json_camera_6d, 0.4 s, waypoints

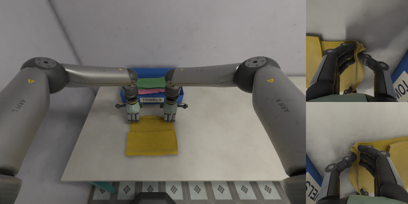R 95 101 777, -1 71 71, 0 71 -71, 5, tips 0 -9 142, 23 10 145, 0 13 146, -23 11 145. L -111 99 778, 0 71 71, 0 -71 71, 5, tips 0 9 142, 23 -11 145, 0 -14 145, -23 -11 144. Base. Head 0 48. Camera 666, 0 -67 -75
{"right": {"position": [0.095, 0.101, 0.777], "rotation": [1.000, 0.002, 0.005, 0.002, 0.706, -0.708], "gripper": 0.005, "thumb": [0.000, -0.009, 0.142], "index": [0.023, 0.010, 0.145], "middle": [0.000, 0.013, 0.146], "ring": [-0.023, 0.011, 0.145]}, "left": {"position": [-0.111, 0.099, 0.778], "rotation": [-1.000, 0.004, -0.002, -0.004, -0.708, 0.706], "gripper": 0.005, "thumb": [0.000, 0.009, 0.142], "index": [0.023, -0.011, 0.145], "middle": [0.000, -0.014, 0.145], "ring": [-0.023, -0.011, 0.144]}, "base": [0.000, 0.000, 0.000], "head": [-0.002, 0.837]}

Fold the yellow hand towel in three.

{"right": {"position": [0.095, 0.104, 0.776], "rotation": [1.000, 0.002, 0.006, 0.003, 0.716, -0.698], "gripper": 0.000, "thumb": [0.000, -0.003, 0.140], "index": [0.023, 0.006, 0.144], "middle": [0.000, 0.006, 0.144], "ring": [-0.023, 0.007, 0.144]}, "left": {"position": [-0.111, 0.102, 0.777], "rotation": [-1.000, -0.003, 0.003, 0.004, -0.716, 0.698], "gripper": 0.000, "thumb": [0.000, 0.003, 0.140], "index": [0.023, -0.007, 0.144], "middle": [0.000, -0.007, 0.144], "ring": [-0.023, -0.007, 0.144]}, "base": [0.000, 0.000, 0.000], "head": [-0.002, 0.843]}
